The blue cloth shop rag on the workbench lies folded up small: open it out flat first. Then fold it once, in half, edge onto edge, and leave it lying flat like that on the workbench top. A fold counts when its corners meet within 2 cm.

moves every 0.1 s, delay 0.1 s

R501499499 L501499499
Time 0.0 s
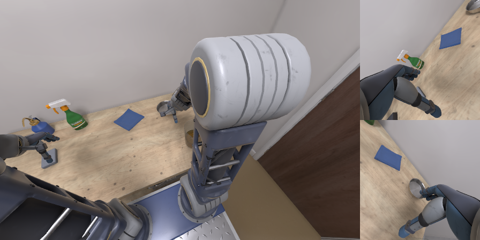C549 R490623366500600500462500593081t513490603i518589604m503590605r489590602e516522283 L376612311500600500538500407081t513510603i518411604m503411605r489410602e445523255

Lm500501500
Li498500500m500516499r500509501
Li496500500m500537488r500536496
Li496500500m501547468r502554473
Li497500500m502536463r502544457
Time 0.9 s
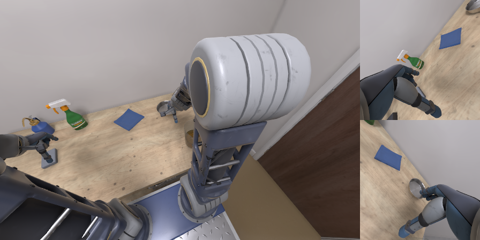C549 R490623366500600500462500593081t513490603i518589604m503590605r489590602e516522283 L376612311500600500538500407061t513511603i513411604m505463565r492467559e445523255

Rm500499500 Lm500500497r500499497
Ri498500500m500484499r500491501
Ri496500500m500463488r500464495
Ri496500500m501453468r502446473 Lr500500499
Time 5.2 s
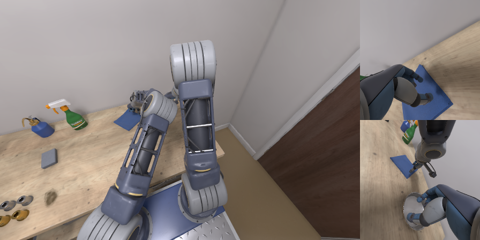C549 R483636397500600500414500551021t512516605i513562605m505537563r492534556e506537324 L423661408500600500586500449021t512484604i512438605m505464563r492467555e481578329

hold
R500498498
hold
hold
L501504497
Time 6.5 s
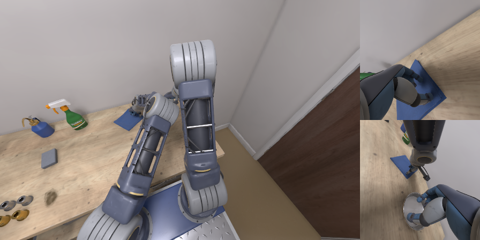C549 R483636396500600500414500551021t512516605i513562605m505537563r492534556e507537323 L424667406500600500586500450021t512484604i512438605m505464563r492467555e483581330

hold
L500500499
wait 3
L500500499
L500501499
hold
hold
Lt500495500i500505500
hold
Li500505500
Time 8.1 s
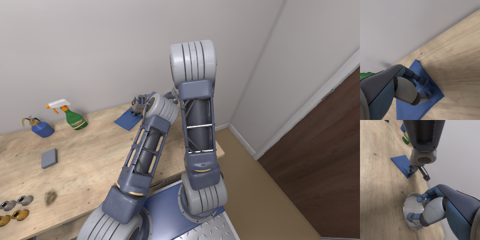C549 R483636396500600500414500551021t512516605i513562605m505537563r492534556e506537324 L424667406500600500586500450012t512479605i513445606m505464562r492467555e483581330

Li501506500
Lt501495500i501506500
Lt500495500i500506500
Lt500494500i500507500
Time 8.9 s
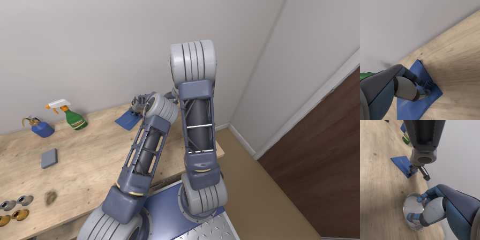C549 R483636396500600500414500551021t512516605i513562605m505537563r492534556e506537324 L424667406500600500586500450000t512473606i514457605m505464562r492467555e483581330

Lt503479492i504520491m500500497r500500497
Lt502477491i503521489
Lm500500497r500500498
Lt503477491m500500497r500500498
Lr500500498
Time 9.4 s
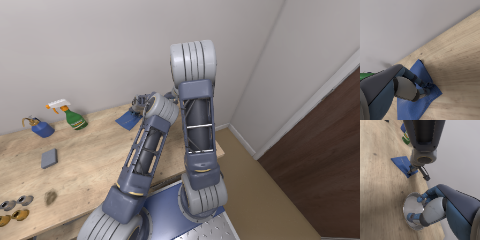C549 R483636396500600500414500551021t512516605i513562605m505537563r492534556e506537324 L424667406500600500586500450000t512472605i515459605m505464559r492466552e483581330

Lm500500497r500500498
L499498499r500500498
L496493498m500500498r500499498
L494487498m500500498r500499498
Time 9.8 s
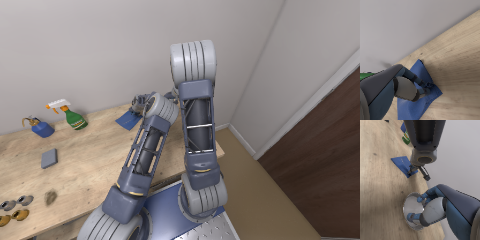C549 R483636396500600500414500551021t512516605i513562605m505537563r492534556e506537324 L423666406500600500586500450000t512472605i515458605m505463555r492466549e482580330

L492481498
L492481498m500499498r500499499
L493484498r500499499
L495489499
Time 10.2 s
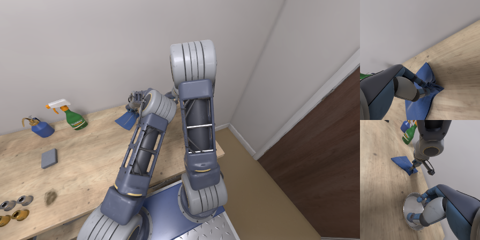C549 R483636396500600500414500551021t512516605i513562605m505537563r492534556e507537323 L420659405500600500586500450000t512472605i515458605m505463553r492465548e480575329

L498494499r500499499
hold
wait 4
L501500499
hold
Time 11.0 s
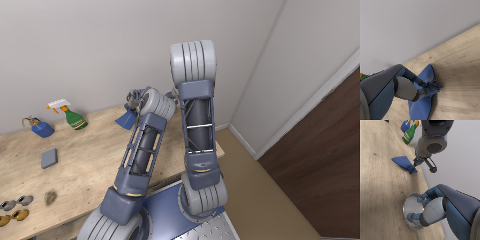C549 R483636396500600500414500551021t512516605i513562605m505537563r492534556e507537323 L419658405500600500586500450000t512472605i515458605m505462553r492464547e480575328

hold
hold
L502503500
L505508500
L508513501
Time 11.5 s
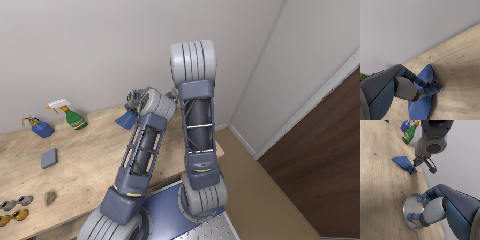C549 R483636396500600500414500551021t512516605i513562605m505537563r492534556e507537323 L420659406500600500586500450000t512472605i515458605m505462553r492464547e481576329

L509515501
L508513501
L506510500i504520490
L504505500t502486495i502511495m500500502r500501502
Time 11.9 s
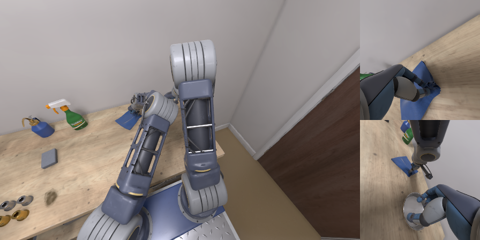C549 R483636396500600500414500551021t512516605i513562605m505537563r492534556e506537323 L424665406500600500586500450000t512472605i515458605m505462553r492464547e483580330

Lt501502499i499491500m500501506r500501504
L500499499t500514499i497478500r500502507
Lt500517500i495476500m500500505r500502507
Li496482499m500500505r500501505
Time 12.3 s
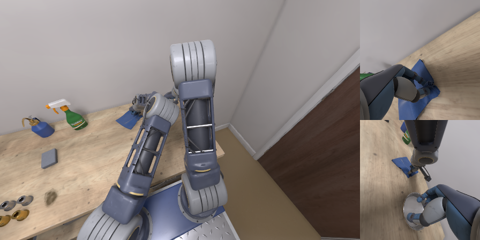C549 R483636396500600500414500551021t512516605i513562605m505537563r492534556e507537323 L424666407500600500586500450011t513478604i515445606m505464558r492466552e483581330

Lt500506500i499493499
Li500499500
hold
hold
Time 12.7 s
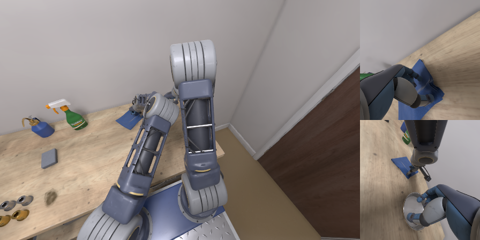C549 R483636396500600500414500551021t512516605i513562605m505537563r492534556e507537323 L424666406500600500586500450026t513487604i513434605m505464562r492466556e483581330

L500498499
L502492498
L503486498
L504483498
L503484497
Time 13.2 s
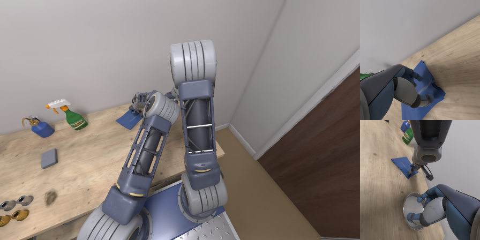C549 R483636396500600500414500551021t512516605i513562605m505537563r492534556e507537323 L425662406500600500586500450026t513487604i513434605m505464562r492466556e484578328

L502490497
hold
hold
hold
L501499499500504500500t500488500i500512500
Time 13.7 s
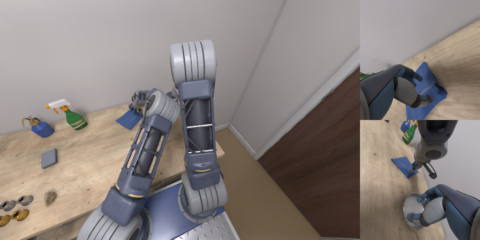C549 R483636396500600500414500551021t512516605i513562605m505537563r492534556e507537323 L426659406500600500586500450026t513487604i513434605m505464562r492466556e484576328

L501499499500508500500
L501499499500509500500t500488500i500512500
L501499499500509500500t500497500
L501499499500510500500t500498500
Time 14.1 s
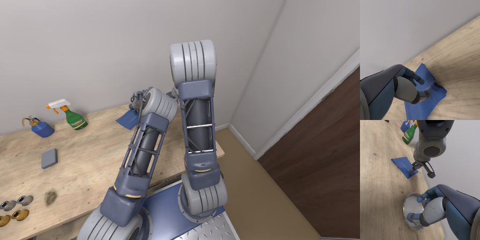C549 R483636396500600500414500551021t512516605i513562605m505537563r492534556e507537323 L426660406500600500579500439007t513475604i513447606m505464562r492466556e481572327

L501499499500512500500t500497500
L501500499500514500500t500499499i500503499
L502500499500516500500t501492498i502509497m500500498r500500499
L502499498500518499500t500498499i500503499m500500499r500500499
